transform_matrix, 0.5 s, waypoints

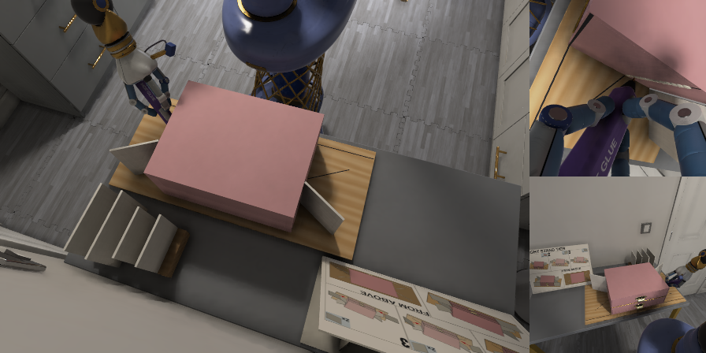R 441 -116 114, 19 43 -88, 97 5 24, 21, tips 0 -12 147, 12 8 142, -24 18 147. Base. Camera 756 323 807, -32 -18 -93, -40 92 -4
matrix: -0.143 0.970 0.194 0.441 0.904 0.048 0.426 -0.116 0.404 0.237 -0.884 0.114; gripper: 0.021; thumb: 0.000 -0.012 0.147; index: 0.012 0.008 0.142; middle: -0.024 0.018 0.147
base: 0.000 0.000 0.000

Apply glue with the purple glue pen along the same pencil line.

matrix: -0.144 0.970 0.194 0.441 0.903 0.048 0.427 -0.116 0.405 0.237 -0.883 0.150; gripper: 0.007; thumb: 0.000 0.001 0.140; index: 0.002 0.002 0.136; middle: -0.008 0.007 0.140
